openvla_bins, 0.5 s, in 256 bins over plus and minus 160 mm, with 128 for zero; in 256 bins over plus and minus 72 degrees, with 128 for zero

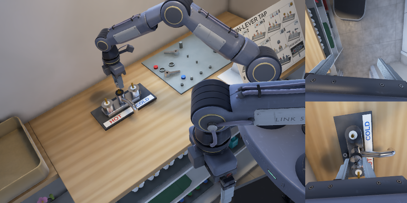R -146 -79 1283, 14 69 71, 55 54 -64, 31. L 130 161 652, 14 69 71, 35 64 -69, 110. Base. Camera 974, -14 -69 -71

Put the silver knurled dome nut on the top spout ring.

125 136 133 127 124 124 51 128 128 128 128 128 128 255 128 128 128
